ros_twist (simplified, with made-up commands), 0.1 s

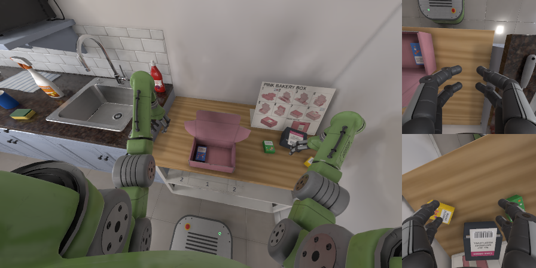R 522 -460 912, -1 1 -100, 35 94 1, 110, tips 19 -63 147, 18 63 147, -18 63 147, -18 -63 147. L 505 295 1006, 0 0 -100, 0 100 0, 26, tips 18 21 147, 18 -21 147, -18 -21 147, -18 21 147. Base. Camera 107 12 1534, 59 10 -80, 17 -99 0

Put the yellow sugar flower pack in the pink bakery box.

right_twist: {linear: {x: 0.024, y: -0.191, z: 0.004}, angular: {x: 0.03, y: 0.04, z: -0.71}}
right_gripper: {position: 0.110}
right_thumb: {thumb_x: 0.000, thumb_y: 0.000, thumb_z: 0.000}
right_index: {index_x: 0.000, index_y: 0.000, index_z: 0.000}
right_middle: {middle_x: 0.000, middle_y: 0.000, middle_z: 0.000}
right_ring: {ring_x: 0.000, ring_y: 0.000, ring_z: 0.000}
left_twist: {linear: {x: 0.000, y: 0.000, z: 0.000}, angular: {x: 0.00, y: 0.00, z: 0.00}}
left_gripper: {position: 0.026}
left_thumb: {thumb_x: 0.000, thumb_y: 0.000, thumb_z: 0.000}
left_index: {index_x: 0.000, index_y: 0.000, index_z: 0.000}
left_middle: {middle_x: 0.000, middle_y: 0.000, middle_z: 0.000}
left_ring: {ring_x: 0.000, ring_y: 0.000, ring_z: 0.000}
cmd_vel: {linear: {x: 0.000, y: 0.000}, angular: {z: 0.00}}
